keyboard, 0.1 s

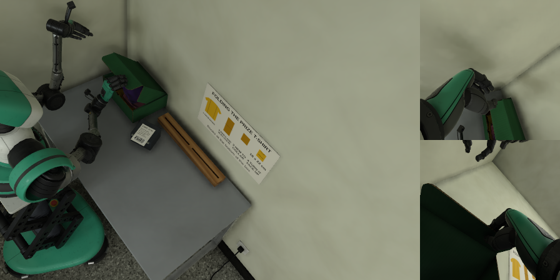R -180 1274 1148, 79 -13 59, -11 -99 -7, 0, tips 15 39 124, 21 53 126, 4 54 125, -12 53 122, -30 55 110. L -347 1103 1241, 68 63 37, 64 -27 -72, 20, tips 15 -29 124, 21 -64 125, 4 -65 125, -12 -65 121, -28 -68 110. Base. Camera 1534, 16 82 54, 98 -19 0

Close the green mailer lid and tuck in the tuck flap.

L> x1
